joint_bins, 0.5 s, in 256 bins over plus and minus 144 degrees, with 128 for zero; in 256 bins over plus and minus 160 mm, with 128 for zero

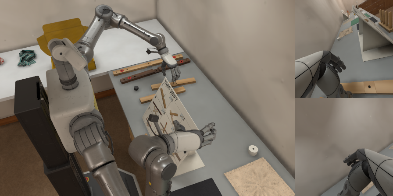R joints 12 62 55 130 -95 91 -93, 422 -369 456, 53 73 -43, 81 -59 0, 104, tips 9 -10 133, 25 112 135, 7 113 135, -11 113 131. L joints 86 78 -95 108 126 -36 -37, 601 269 135, -6 -7 -100, -41 91 -4, 64, tips 12 -10 134, 24 -91 136, 6 -91 135, -11 -92 132. Torso joints 691. Base. Camera 122 -864 1125, 20 70 -69, 94 -33 -6

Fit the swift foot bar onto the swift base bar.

128 128 128 128 128 128 128 255 128 128 128 128 128 128 128 128 128 128 128 128 122 121 134 118 135 115 107 159 128 128 128 128 128 128 128 128 128 128 128 128 128 128 128 128
